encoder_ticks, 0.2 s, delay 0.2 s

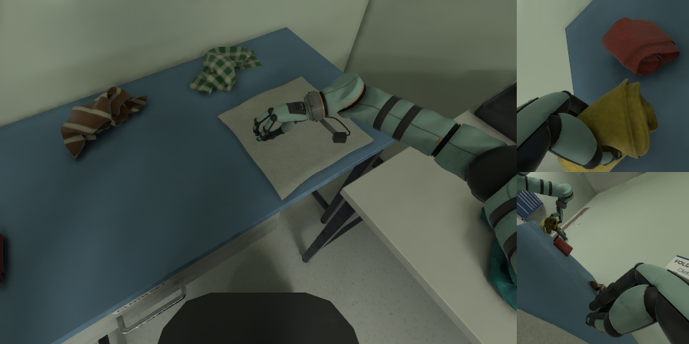R joints 67 42 -60 75 -52 65 74, 517 -10 866, -11 60 -79, -13 78 61, 3, tips 13 31 104, 18 46 106, 3 48 105. L joints -24 15 82 135 105 -139 56, 77 548 860, -14 -16 -98, -64 -74 21, 10, tips 12 -25 105, 18 -49 106, 3 -48 105. Torso joints 190. Base. Head 0 48. Camera 168 1 1292, 51 0 -86, 0 -100 0
2808,2526,1368,2903,1456,2788,2894,3,13,31,104,18,46,106,3,48,105,1775,2217,2983,3584,3247,466,2681,10,12,-25,105,18,-49,106,3,-48,105,190,0,0,2048,2048,2595

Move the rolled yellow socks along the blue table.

2808,2526,1368,2902,1456,2789,2893,4,13,31,104,18,50,106,2,48,106,1664,2342,2875,3507,3319,485,2798,0,12,-29,104,18,-47,105,3,-47,105,190,0,0,2048,2047,2595
